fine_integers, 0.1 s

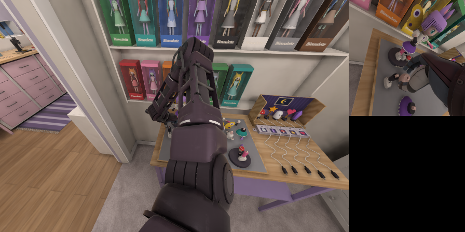R 279 -498 915, 0 0 -100, -32 -95 0, 32, tips 13 17 104, 20 62 105, 5 62 105, -8 34 55, -18 33 50. Base. Head -68 43. Camera 81 -80 1427, 27 -67 -69, -93 -38 0
27878,-49844,91507,30969,-5036,47,3165,1306,1741,10382,1954,6155,10490,499,6177,10515,-844,3353,5525,-1799,3258,5007,0,0,0,-11836,7558

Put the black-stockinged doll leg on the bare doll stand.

28747,-50182,90615,30975,-5038,26,2999,1311,1883,10383,1953,5957,10489,498,5979,10514,-847,3361,5501,-1749,3247,4947,-12,-7,0,-11833,7558
